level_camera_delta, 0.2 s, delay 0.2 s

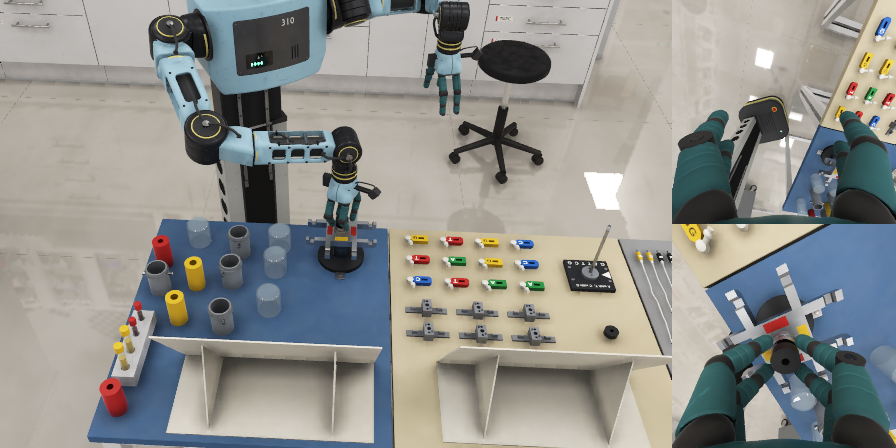R 38 1093 1190, 0 100 0, -43 0 -90, 22, tips 18 -19 132, 19 19 131, -19 19 132, -19 -19 131. L 293 921 1481, 0 100 0, 21 0 -98, 112, tips 19 66 131, 19 -66 131, -19 -66 131, -19 66 131. Base. Camera 1226, 1 68 73, 100 -2 0

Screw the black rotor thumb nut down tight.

R499500500500379500501t500500500i500500500m500500500r500499500 L500500500 B500500500
